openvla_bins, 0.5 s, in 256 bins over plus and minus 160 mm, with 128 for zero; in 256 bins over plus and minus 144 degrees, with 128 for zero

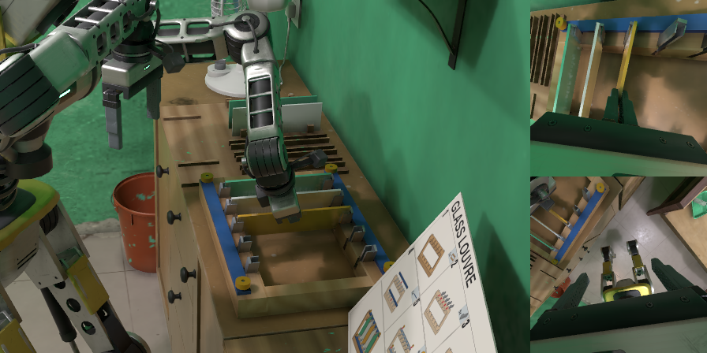R -210 -82 1358, -5 87 50, -38 45 -81, 110. L 52 72 1605, 24 50 83, 18 82 -55, 5. Base. Camera 941, 5 -87 -50

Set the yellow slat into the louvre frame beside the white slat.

128 128 128 128 128 128 255 129 126 125 128 128 128 34 128 128 128
